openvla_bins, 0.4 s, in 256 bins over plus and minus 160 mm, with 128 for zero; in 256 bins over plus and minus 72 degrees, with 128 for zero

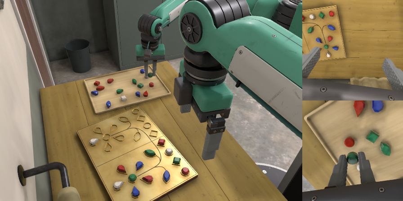R -3 -116 1061, 0 76 65, -100 6 -6, 20. L 85 52 476, 0 76 65, 23 63 -74, 110. Camera 1465, 0 -76 -65

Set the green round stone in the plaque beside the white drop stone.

95 167 66 129 139 137 45 128 128 128 128 128 128 255
